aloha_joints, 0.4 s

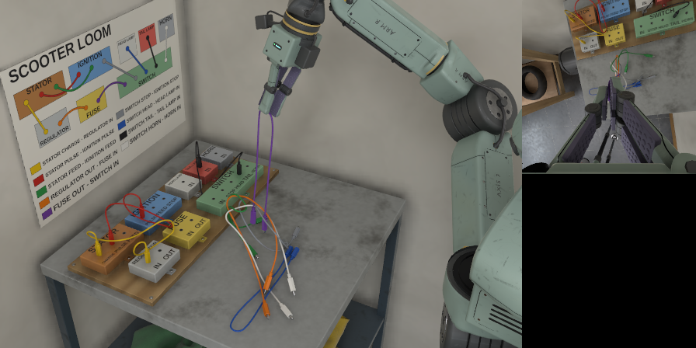R joints 65 122 -55 79 -57 106 38, 692 -66 380, 27 21 -94, -2 -97 -22, 2. Torso joints 579. Base. Camera 67 708 892, 53 -64 -56, -77 -64 -1
[1.132, 2.134, -0.960, 1.372, -0.995, 1.845, 0.659, 0.02, 0.579, 0.000, 0.000, 0.000]

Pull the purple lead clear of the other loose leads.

[1.132, 2.134, -0.960, 1.372, -0.995, 1.845, 0.659, 0.00, 0.579, 0.000, 0.000, 0.000]
